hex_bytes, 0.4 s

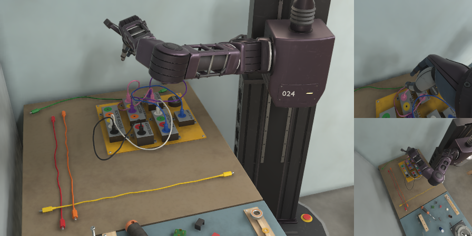R -175 627 1344, -43 87 23, 47 0 88, 9, tips 13 24 104, 13 55 105, 6 37 62, -8 33 55, -18 33 50. Base. Camera 829, -1 55 84, 100 1 0

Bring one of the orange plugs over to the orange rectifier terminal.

8B074A8B193261D50DE41800800800800800800800800800800800800800800800800800800
